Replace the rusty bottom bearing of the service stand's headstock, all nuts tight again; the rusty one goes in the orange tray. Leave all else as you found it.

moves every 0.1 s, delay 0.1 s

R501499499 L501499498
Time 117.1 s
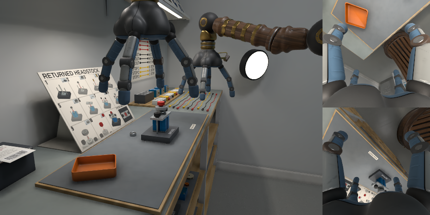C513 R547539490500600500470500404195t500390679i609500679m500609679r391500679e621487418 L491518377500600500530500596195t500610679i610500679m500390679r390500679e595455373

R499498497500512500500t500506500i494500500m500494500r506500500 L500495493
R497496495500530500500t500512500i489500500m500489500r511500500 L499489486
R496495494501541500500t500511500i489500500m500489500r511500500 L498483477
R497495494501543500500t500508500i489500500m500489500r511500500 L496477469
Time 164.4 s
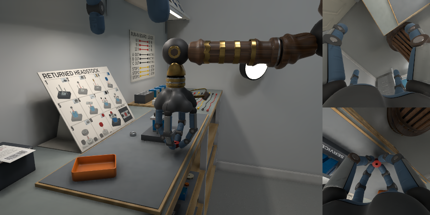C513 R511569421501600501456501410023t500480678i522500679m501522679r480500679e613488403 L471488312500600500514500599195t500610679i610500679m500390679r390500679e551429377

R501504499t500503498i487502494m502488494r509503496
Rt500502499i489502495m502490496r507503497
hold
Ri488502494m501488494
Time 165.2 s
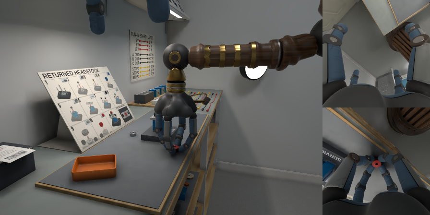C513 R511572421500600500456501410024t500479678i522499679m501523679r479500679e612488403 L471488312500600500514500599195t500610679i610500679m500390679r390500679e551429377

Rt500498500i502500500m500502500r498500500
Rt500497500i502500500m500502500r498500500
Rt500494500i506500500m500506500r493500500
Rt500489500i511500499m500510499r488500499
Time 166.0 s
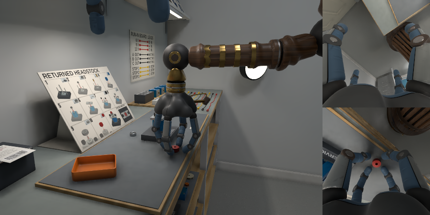C513 R511572421500600500456501410049t500466678i534500679m501534679r466500678e613488403 L471488312500600500514500599195t500610679i610500679m500390679r390500679e551429377

R501497499t500499501
R501488499
R501476499500501500500
R501464500500503500500
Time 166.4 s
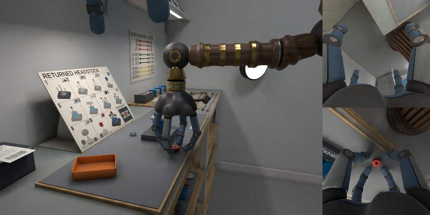C513 R511570421500600500456500410053t500464679i536500679m500536679r464500678e613488403 L471488312500600500514500599195t500610679i610500679m500390679r390500679e551429377

R499455503500505500500
R496453513500510499500
R492456525500514499500
R488462534499515499500
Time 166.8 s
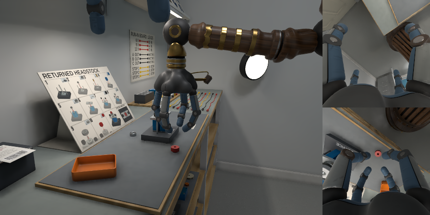C513 R510552424500600501448500414053t500464679i536500679m500536679r464500678e612488403 L471488312500600500514500599195t500610679i610500679m500390679r390500679e551429377

R486468540500516500500
R486477542500516500500
R487486541500516499500
R488492536500516499500
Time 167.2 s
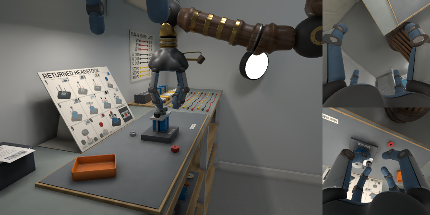C513 R505539439500600500432500427053t500464679i536500679m500536679r464500678e601488407 L471488312500600500514500599195t500610679i610500679m500390679r390500679e551429377

R491496529501515500500
R494499521501515500500
R496499513501514500500
R498498506501509500500
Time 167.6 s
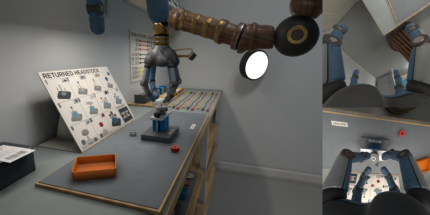C513 R499537455501600499415500448053t500464679i536500679m500536679r464500678e592487411 L471488312500600500514500599195t500610679i610500679m500390679r390500679e551429377

hold
hold
hold
hold
hold
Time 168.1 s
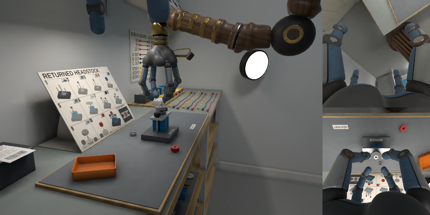C513 R499537457501600500411501455053t500464679i536500679m500536679r464500678e590487412 L471488312500600500514500599195t500610679i610500679m500390679r390500679e551429377

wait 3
R502508499
R503517499
R503520499
R501519499500500501500
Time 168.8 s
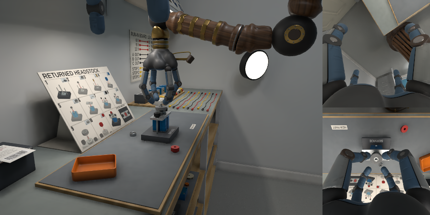C513 R499541457501600500411501455053t500464679i536500679m500536679r464500678e591487411 L471488312500600500514500599195t500610679i610500679m500390679r390500679e551429377

R501517499
R501513498
R501509498
R501506499
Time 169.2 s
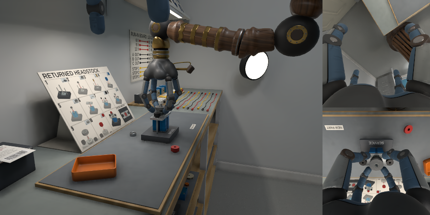C513 R499548457501600500411501455053t500464679i536500679m500536679r464500678e592487411 L471488312500600500514500599195t500610679i610500679m500390679r390500679e551429377

R501503499
hold
hold
Rt500506499i496500500m500495500r504500500
hold
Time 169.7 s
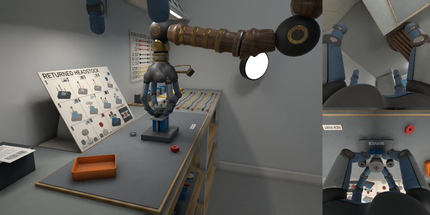C513 R499550457501600500411500455053t500464679i536500679m500536679r464500678e593487411 L471488312500600500514500599195t500610679i610500679m500390679r390500679e551429377

Rt500505500i496500500m500495500r504500500
Rt500504500i495500500m500495500r504500500
Rt500504500m500495500r504500500
Rt500504500i495500500m500495500r504500500
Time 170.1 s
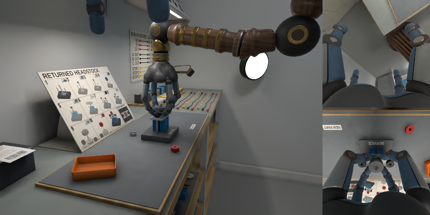C513 R499550457500600500411500455041t500470679i532500679m500531679r468500679e593487411 L471488312500600500514500599195t500610679i610500679m500390679r390500679e551429377

Rt500499500i495500500m500499500r504500500
Ri495500500r500501500
Rt500502499i499500499m500497499r501500499
Rt500506498i495500497m500492497r506500497
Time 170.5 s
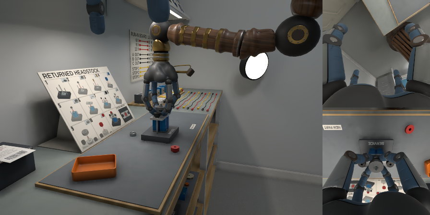C513 R499550457500600500411500455038t500471679i527500679m500529679r471500679e593487411 L471488312500600500514500599195t500610679i610500679m500390679r390500679e551429377

Rt500508497i490500495m500488495r511500495
Rt500509497i488500495m500487494r513500495
R501494499i489500495r512500495
R501484499t500508496
R501473499
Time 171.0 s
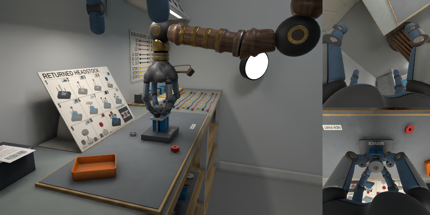C513 R499550457500600500411500455034t500473679i526500678m500527679r472500679e593487411 L471488312500600500514500599195t500610679i610500679m500390679r390500679e551429377

R501465499
R497467492
R491476480
R486491470
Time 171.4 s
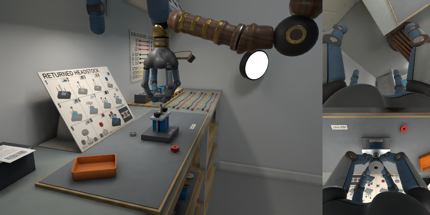C513 R499537456500600500411500455034t500473678i526500678m500527679r472500679e591487411 L471488312500600500514500599195t500610679i610500679m500390679r390500679e551429377

R482508463
R481520459
R482524459
R483527462
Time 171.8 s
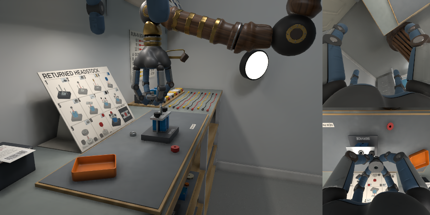C513 R491539441501600500411501455034t500473678i526500678m500527679r472500679e589486410 L471488312500600500514500599195t500610679i610500679m500390679r390500679e551429377

R485532466
R487535471
R488534474
R490531479
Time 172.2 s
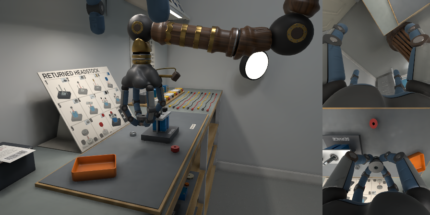C513 R484553426501600500411501455034t500473678i526500678m500527679r472500679e586486408 L471488312500600500514500599195t500610679i610500679m500390679r390500679e551429378

R494529484
R497525490
R499521495
R500516497
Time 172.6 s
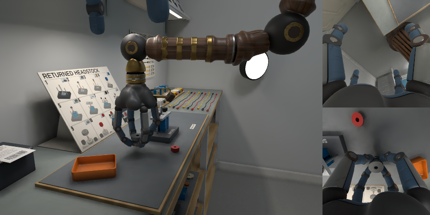C513 R481566419501600500411501455034t500473678i526500678m500527679r472500679e583486408 L471488312500600500514500599195t500610679i610500679m500390679r390500679e552429378

R501510498
R501505499
hold
hold
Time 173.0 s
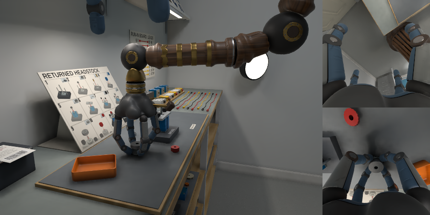C513 R480572418501600500411501455034t500473678i526500678m500527679r472500679e583485408 L471488312500600500514500599195t500610679i610500679m500390679r390500679e552429378

hold
Rt500504498i495500497m500493497r506500497
Rt500499500i499500500m500499500r501500500
Ri501500500m500501500r499500500
Rt500499500i501500500m500502500r498500500
R501500499t500498500i502500500m500502500r498500500
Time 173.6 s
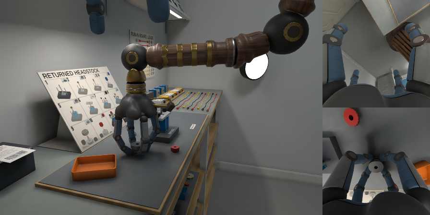C513 R480573418500600500411500455037t500472679i527500679m500528679r471500679e583485408 L471488312500600500514500599195t500610679i610500679m500390679r390500679e551429378

Rt500497500i503500500m500503500r497500500
Rt500493500i507500500m500508500r494500500
Ri507500500m500509500
Rm500508500
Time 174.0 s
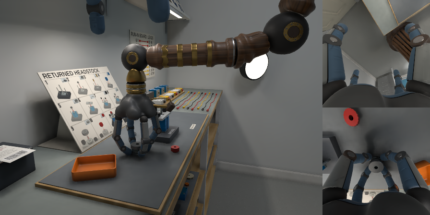C513 R481573418500600500411500455044t500468679i531500679m500531679r468500679e583485408 L471488312500600500514500599195t500610679i610500679m500390679r390500679e551429377

Rm500506500
R501493499r498500500
R501484499m500499500
R501477499m500497500
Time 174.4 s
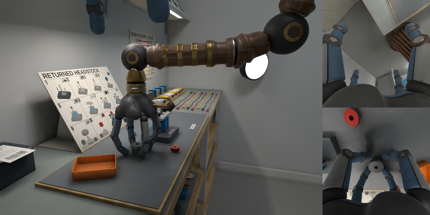C513 R481572418500600500411500455056t500464679i536500679m500539679r465500679e583486408 L471488312500600500514500599195t500610679i610500679m500390679r390500679e551429377

R500475499
R500481499
R501491499r501500500
R501498499
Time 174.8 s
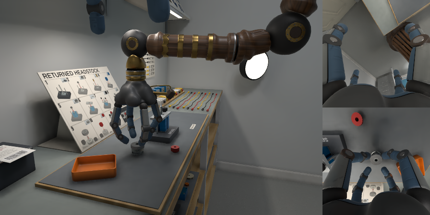C513 R480562418500600500411500455053t500464679i536500679m500537679r463500679e584486408 L471488312500600500514500599195t500610679i610500679m500390679r390500679e551429377

hold
hold
Rt500496501i506500502m500503501r494500502
Rt500479506i525500505m500521506r475500506
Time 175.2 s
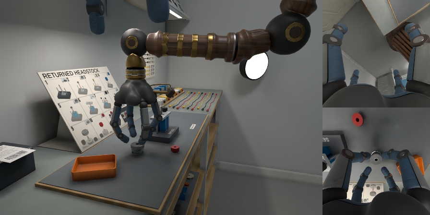C513 R480562418500600500411500455054t500464679i536500679m500537679r464500679e584486408 L471488312500600500514500599195t500610679i610500679m500390679r390500679e551429377

Rt500455506i573500500m500547506r427500500
Rt500442500i594500482m500561500r406500482
Rt500452494i575500475m500551494r424500474
Rt500472493i538500478
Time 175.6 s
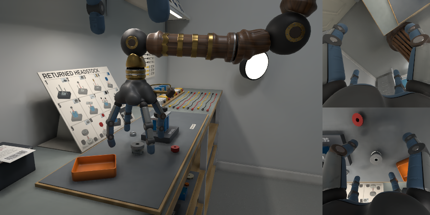C513 R480562418500600500411500455163t500408684i620500675m500591684r380500676e584486408 L471488312500600500514500599195t500610679i610500679m500390679r390500679e551429378

Ri516500488r484500488
Rt500496499
Rt500499500
Rt500503501m500499500
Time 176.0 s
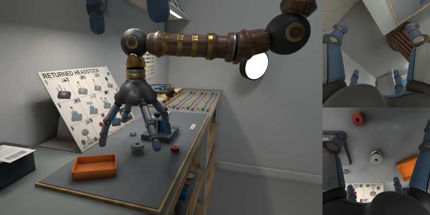C513 R480562418500600500411500455195t500390679i646500658m500610679r356500660e584486408 L471488312500600500514500599195t500610679i610500679m500390679r390500679e551429377

R501491499t500514500m500493500
R501479499m500488500
R501469499t500509499m500489499
R501463499t500505500m500490499
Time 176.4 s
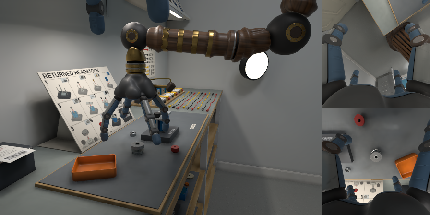C513 R480558418500600500411500455180t500402679i646500657m500602680r356500660e585486408 L471488312500600500514500599195t500610679i610500679m500390679r390500679e551429377

R501466499500501499500t500505500m500489499
R501472499500503499500t500505500m500488500
R501478500500510500500t500506500m500487500
R501482501500519500500t500507500m500487500
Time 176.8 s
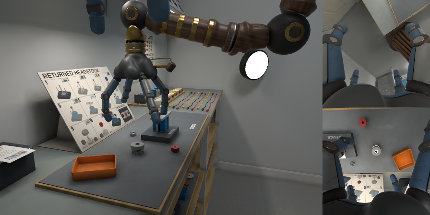C513 R481544418500600500410500457159t500409679i646500657m500587678r356500660e584486408 L471488312500600500514500599195t500610679i610500679m500390679r390500679e551429377

R503485504500524499500t500508500m500487500
R505487507500524499500t500508500m500487500
R507490510500524500500t500508500m500488500
R508494512500524500500t500508500m500488500
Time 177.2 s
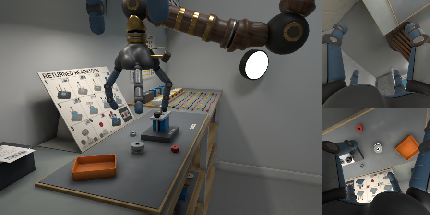C513 R482537421501600500401501489133t500419679i646500657m500571679r356500660e583486408 L471488312500600500514500599195t500610679i610500679m500390679r390500679e551429377

R509497513500524500500t500508500m500488500
R509499514500524500500t500509500m500488500
R509500513500524500500t500511500m500488500
R509500513500524500500t500512500m500488500
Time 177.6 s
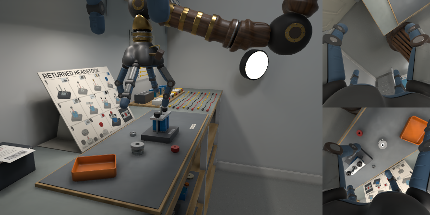C513 R485536428500600499405500531104t500431679i646500657m500555679r356500660e586486408 L471488312500600500514500599195t500610679i610500679m500390679r390500679e551429378

R509500513500525500500t500512500m500489500
R509499513500524500500t500512500m500488500
R509499513500524500500t500512500m500488500
R509500514501524500500t500512500m500488500
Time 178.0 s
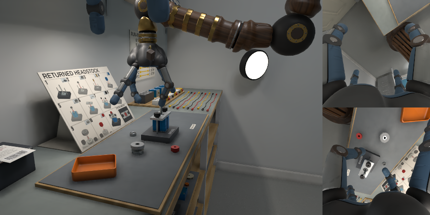C513 R488536433500600499420500561077t500445679i646500657m500542679r356500660e588486409 L471488312500600500514500599195t500610679i610500679m500390679r390500679e551429377

R509500513501524500500t500512500m500488500
R509499513500524500500t500512500m500495500
R508499513500524500500t500512500m500496500
R508500513500524500500t500512500m500498500
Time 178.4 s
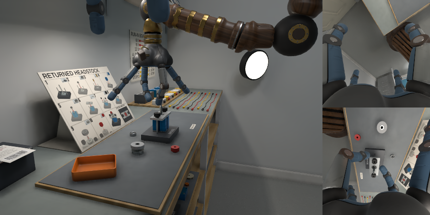C513 R492536441500600499453500588046t500463679i646500657m500529679r356500660e590487409 L471488312500600500514500599195t500610679i610500679m500390679r390500679e551429377

R508500512500524500500t500502499i499500501m500494498r499500498
R508499511500524500500t500500499i499500500m500499500r498500498
R505499506500517500500t500501500i499500500m500499500
R502499501t500506499i499500501m500496498r497500498
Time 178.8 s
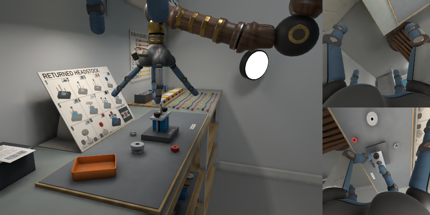C513 R495536446500600499488501599037t500469678i644500659m500526678r358500661e591487410 L471488312500600500514500599195t500610679i610500679m500390679r390500679e551429377

R501499499t500508497i495500504m500491495r501500501
Rt500501501i501500499m500502501r497500497
Rt500499501i502500499m500502501r498500498
Rt500498502i504500497m500506503r497500497
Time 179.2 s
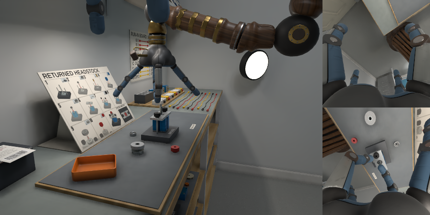C513 R495536446500600499490501599029t500474678i643500659m500523677r357500660e591487410 L471488312500600500514500599195t500610679i610500679m500390679r390500679e551429377

Rr496500496
hold
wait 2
R501508499r497500497
R501516499
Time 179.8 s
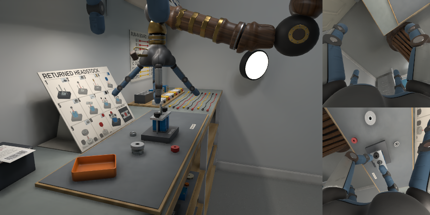C513 R495536446500600499490501599034t500473679i646500657m500526679r357500660e591487410 L471488312500600500514500599195t500610679i610500679m500390679r390500679e551429377

R501520500
R501520500r497500497
R502517499
R502513498
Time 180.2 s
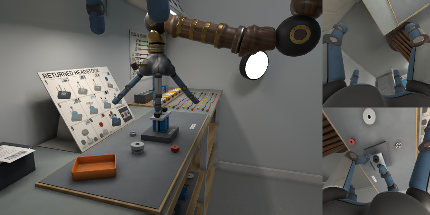C513 R495545447500600499490501599034t500473679i646500657m500526679r358500661e592487409 L471488312500600500514500599195t500610679i610500679m500390679r390500679e551429377

R501509498r497500497
R501506499
Rr497500497
Rr497500497
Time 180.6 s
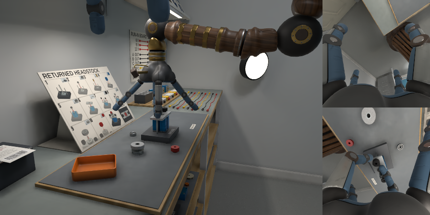C513 R496550446500600499490501599034t500473679i646500657m500526679r360500663e593487409 L471488312500600500514500599195t500610679i610500679m500390679r390500679e551429377

Rr497500497
Rr497500497
Rt500503500m500497500r492500493
Rt500505500m500495500r492500493
Rt500505500m500495500
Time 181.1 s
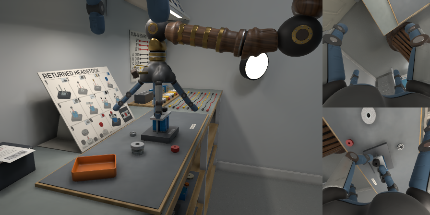C513 R496550446500600499490501599033t500474679i646500657m500526679r361500664e593487409 L471488312500600500514500599195t500610679i610500679m500390679r390500679e551429377

R501499499501499500500t500505500m500495500
R501499499501498500500t500505500m500495500
R500499499500495500500t500506500m500495500
R500499499500490500500t500500499m500494500
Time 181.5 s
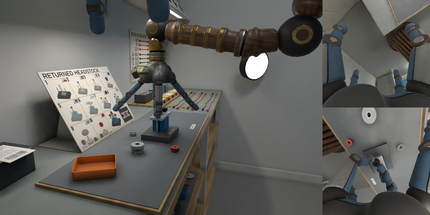C513 R496550446500600500487500599020t500480680i646500657m500520679r358500661e593487409 L471488312500600500514500599195t500610679i610500679m500390679r390500679e551429377

R501499499500476500500t500505497i499500501m501493496r497500497
R501500499500461500500t500510494i495500504m502487492r501500500
R501500499500455500500t500515492i492500507m502482488r505500504
R501499499500454500500i492500506m501483490r506500505
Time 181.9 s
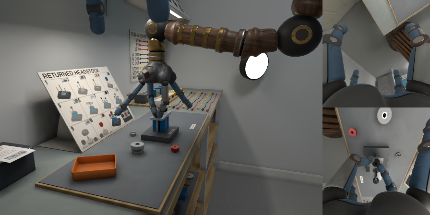C513 R496550447500600499446500584017t500481679i643500660m499518679r361500664e593487409 L471488312500600500514500599195t500610679i610500679m500390679r390500679e551429377

R501498498500454500500t500513493i492500506r505500504
R501498499500455500500i492500506r504500503
R501499499500455500500i492500505
R501498499501454500500i492500505r503500502
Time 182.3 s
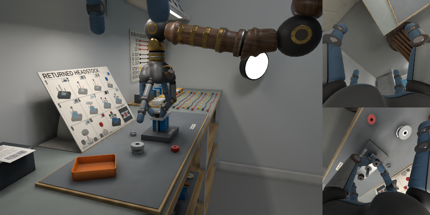C513 R496550446500600499404501529017t500482679i633500668m499518679r368500669e593487409 L471488312500600500514500599195t500610679i610500679m500390679r390500679e551429377

R501498499501454500500i492500505
R501499499500454500500i492500505
R501498499500454500500
R501498499500455500500r501500501
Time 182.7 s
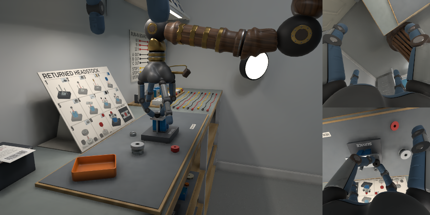C513 R496550446500600500409500459017t500482679i623500674m499518679r371500671e593487409 L471488312500600500514500599195t500610679i610500679m500390679r390500679e551429377

R501499499500465500500
R501498499501484500500
hold
R501499499500500500500
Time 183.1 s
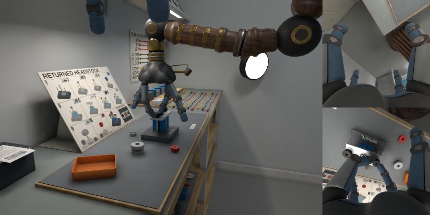C513 R496550446501600500433500426017t500482679i621500675m499518679r373500672e593487409 L471488312500600500514500599195t500610679i610500679m500390679r390500679e551429377

hold
hold
Rt500506497m501491495
R501498499500501500500t500499500m500499500r499500500
R501498499500505500500m500501500
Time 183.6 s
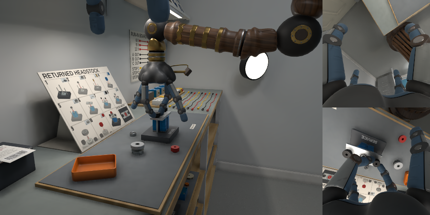C513 R496550446501600500433500426018t500482679i621500675m500519679r373500672e593487409 L471488312500600500514500599195t500610679i610500679m500390679r390500679e551429377

R501499499500510500500t500499500m500501500
R501499499501525500500t500498499m500502499r500500501
R501499499501539500500t500497499m500502499r500500501
R501499498500545500500t500497500m499503499r501500501
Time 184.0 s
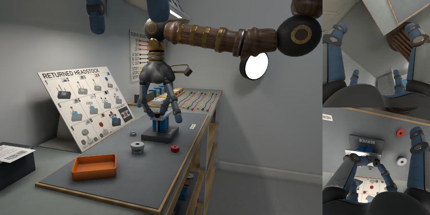C513 R496550447501600500419501441022t500480679i621500675m500521679r372500672e593487409 L471488312500600500514500599195t500610679i610500679m500390679r390500679e551429377

R501499498500546500500
R501499499500546500500i506500497m500502500r495500497
R501499499500546501500i514500491r489500492
R501499499500546501500i513500491r491500494
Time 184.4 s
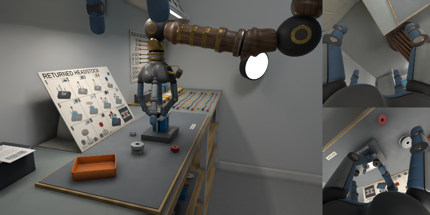C513 R496550446501600500401501517027t500477679i625500674m499524678r371500671e593487409 L471488312500600500514500599195t500610679i610500679m500390679r390500679e551429377

R501499499500546500500i511500492r491500493
R501499499500546500500i513500490r492500494
R501499499500545500500i510500492r491500492
R501499499500545500500r495500496
